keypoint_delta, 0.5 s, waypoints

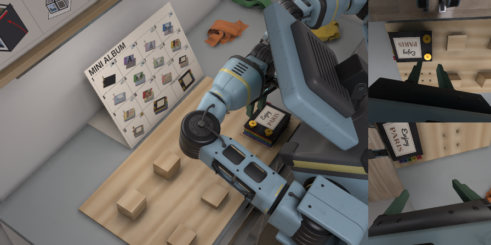R 309 1070 1160, 1 100 1, -82 0 57, 110. L 219 1088 976, -2 100 0, -77 -1 -64, 37. Base. Camera 1224, 0 76 65, 100 0 0

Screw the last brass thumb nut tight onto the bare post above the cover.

R500499500 L476480467503500496497500503 B500500500
